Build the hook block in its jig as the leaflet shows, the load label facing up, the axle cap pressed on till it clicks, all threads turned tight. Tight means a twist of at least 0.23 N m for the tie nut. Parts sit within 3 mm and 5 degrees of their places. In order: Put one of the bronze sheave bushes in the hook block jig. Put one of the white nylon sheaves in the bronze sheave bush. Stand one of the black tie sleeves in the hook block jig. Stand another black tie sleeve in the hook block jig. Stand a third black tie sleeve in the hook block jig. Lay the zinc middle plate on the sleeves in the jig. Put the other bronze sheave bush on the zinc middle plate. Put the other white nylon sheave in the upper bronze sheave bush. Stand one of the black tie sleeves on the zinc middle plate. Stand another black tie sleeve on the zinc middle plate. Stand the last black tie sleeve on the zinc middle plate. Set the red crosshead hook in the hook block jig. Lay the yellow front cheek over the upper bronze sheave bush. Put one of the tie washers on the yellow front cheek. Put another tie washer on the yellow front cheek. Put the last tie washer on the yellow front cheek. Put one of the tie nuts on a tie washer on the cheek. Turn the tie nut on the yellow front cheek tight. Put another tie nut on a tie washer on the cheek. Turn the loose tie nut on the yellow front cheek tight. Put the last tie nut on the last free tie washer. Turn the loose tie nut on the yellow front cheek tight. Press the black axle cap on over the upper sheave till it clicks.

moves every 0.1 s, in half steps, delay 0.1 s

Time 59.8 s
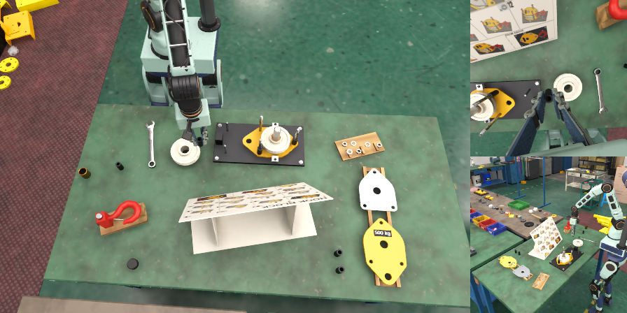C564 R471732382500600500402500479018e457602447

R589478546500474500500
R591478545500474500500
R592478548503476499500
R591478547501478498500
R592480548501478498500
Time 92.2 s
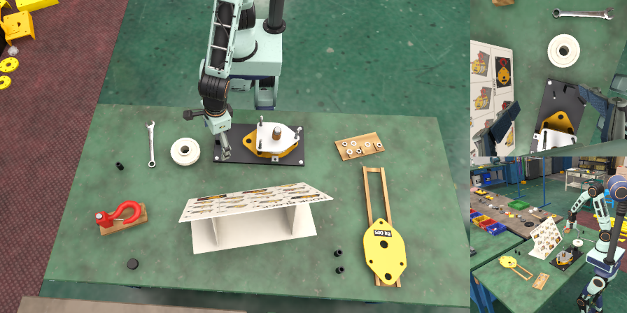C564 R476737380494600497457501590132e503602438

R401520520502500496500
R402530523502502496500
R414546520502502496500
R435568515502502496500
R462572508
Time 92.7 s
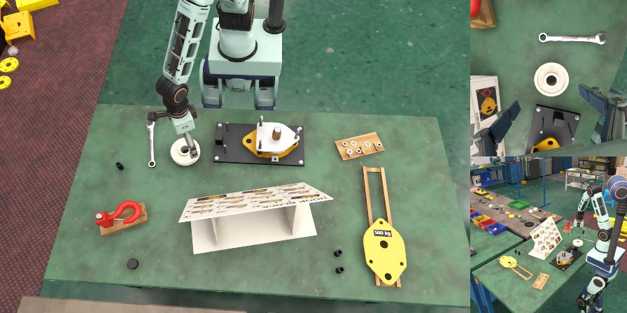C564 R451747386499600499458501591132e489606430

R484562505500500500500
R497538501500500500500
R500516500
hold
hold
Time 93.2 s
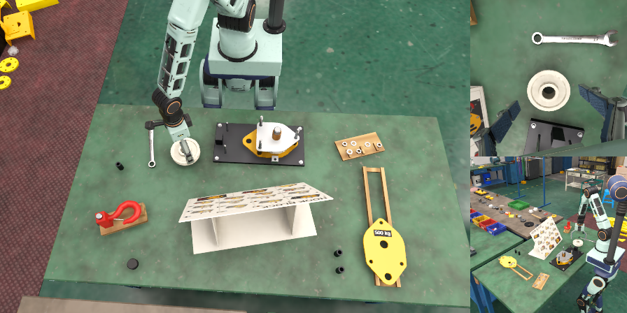C564 R447759387500600499459501591132e481614420

hold
R501514498
R501530498
R500540500
R500540500
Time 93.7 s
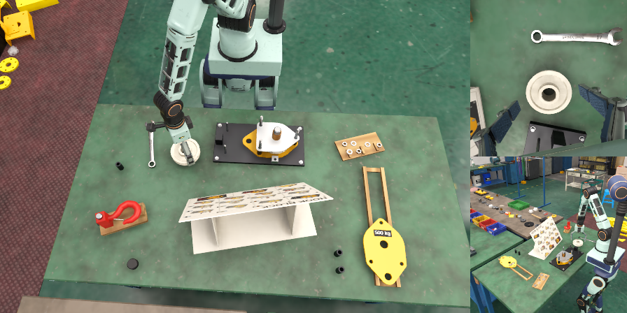C564 R447763387500600500459501591132e479616418

R500534500
R500524500
R500512500
hold
R502500501
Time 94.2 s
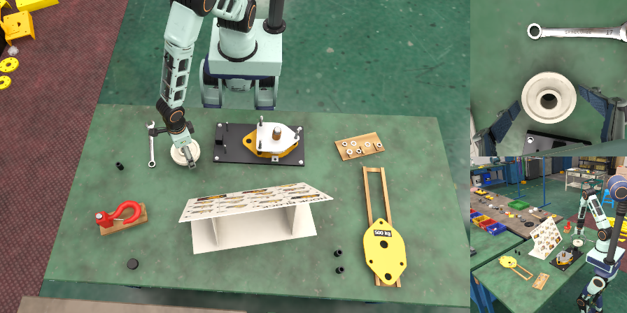C564 R447770387500600499459501591132e476620414

R502500501500500500470
R500500500
hold
hold
hold
hold
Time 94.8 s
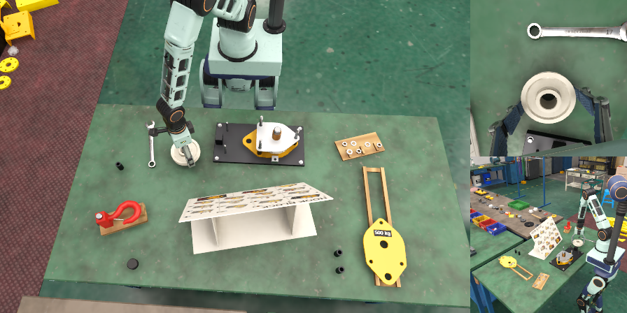C564 R447770387500600499459501591108e476620414

R500498500
R500484500
R500470500
R499464502
R500468500
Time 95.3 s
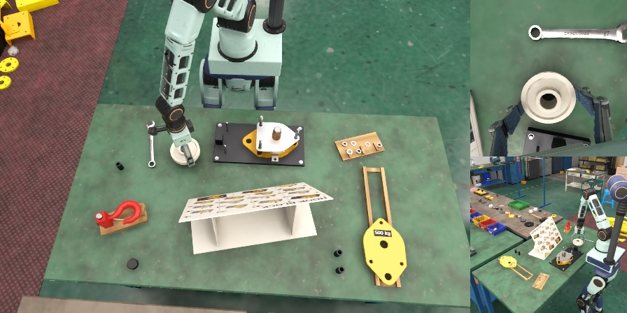C564 R447766387500600499459501591107e477618416

R500482500
R500494500
hold
hold
R503470499
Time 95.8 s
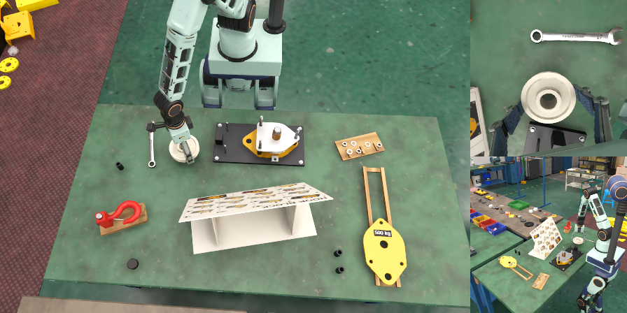C564 R447762387500600499459501591107e479616418

R511442496
R539434493500502500500
R570438485500504500500
R588450479502504501500
R596460476502504501500
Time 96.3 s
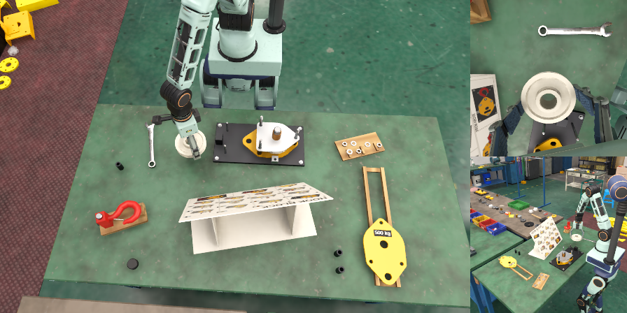C564 R460746384500600499461501592107e492607428

R600468478501504498500
R602470483501504498500
R600470491501504498500
R601470498501504498500
R601470507499504497500
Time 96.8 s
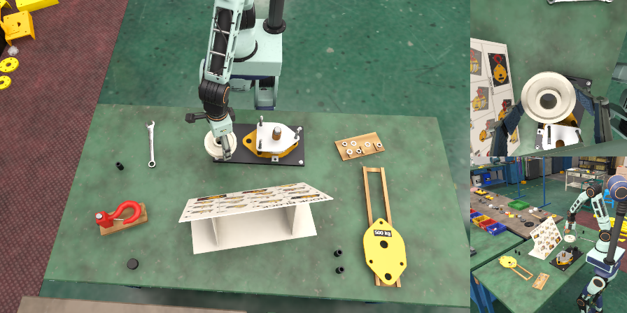C564 R486739380500600500464500593107e503603435

R602470514500506500500
R598470523500506500500
R598470532501504498500
R596472540501504498500
R593478541501504498500
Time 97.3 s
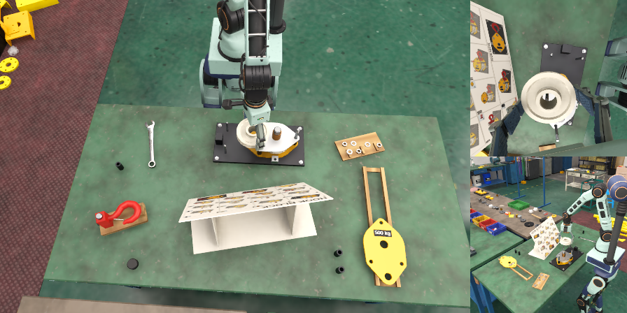C564 R513731385500600499469501595107e509599448

R592494543
R583512539501502498500
R551530523
R518540509
R502528501
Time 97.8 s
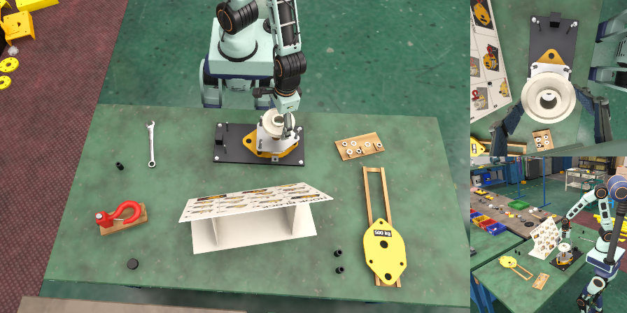C564 R534735394500600500471500596107e514599450

hold
hold
R500514500
R500532500
R499536502
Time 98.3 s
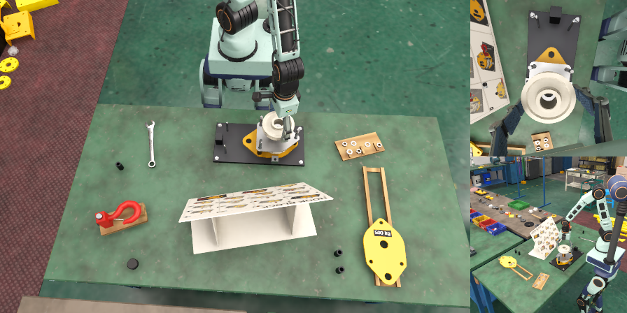C564 R533738394501600500471501596107e515600449

R499530502
R500524500
R500520500
R500528500
R500534500
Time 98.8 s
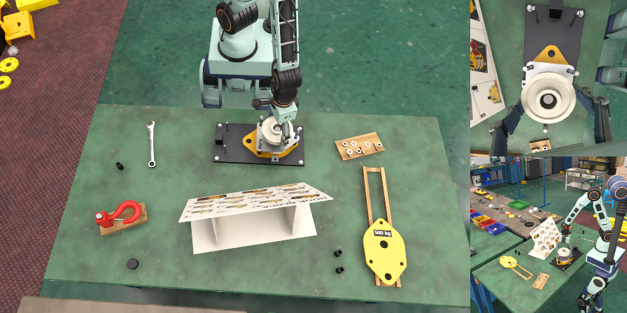C564 R533746394501600500471500596107e519603442

R500534500
R500526500
R500512500
hold
hold
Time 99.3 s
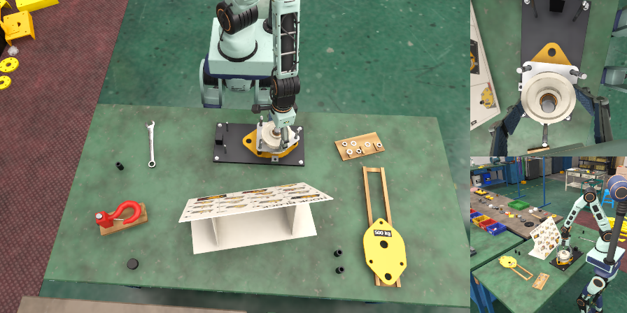C564 R533753394500600500471500596108e522606436

R502502501501502498511
hold
hold
hold
R498484499
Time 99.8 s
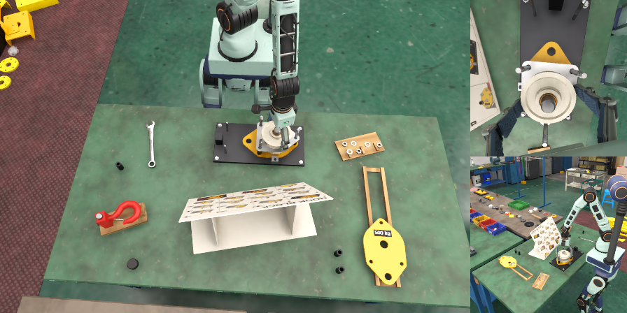C564 R534753394501600500472500596119e522606436

R498458499
R498430499
R493410496
R470420488500498500500
R435450475
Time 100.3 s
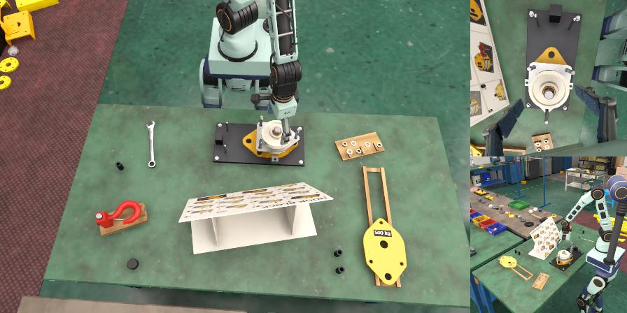C564 R531735393502600499471501596119e513599450

R409478467502498501460
R402494463501498503460
R400504462499498502460
R400508462499498502460
R400510464499498502460
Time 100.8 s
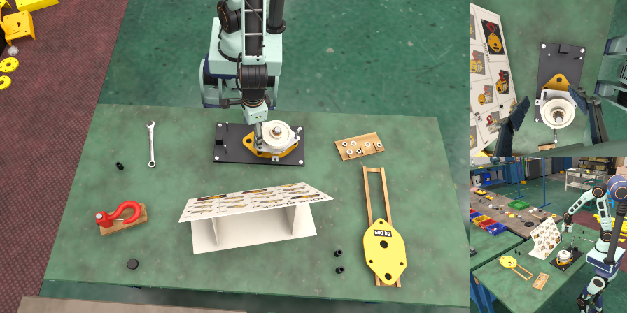C564 R507732385502600500469501595087e508599448

R403510466499498502463
R400510467499498502500
R398510468499496502500
R400508473
R398508477499498502500
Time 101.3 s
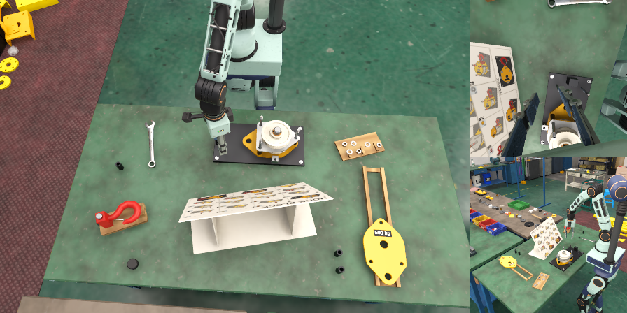C564 R479735376501600500466501594044e502603436

R399510479499496502500
R394510479
R396508485500498500500
R396508489499496502500
R395510491
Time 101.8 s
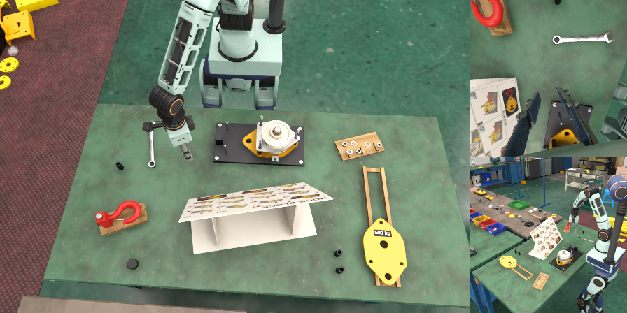C564 R448738372501600500463500593043e489610424

R394510495499498502500
R396510498499498502500
R394508502499496502500
R394508503
R394510503497498501500
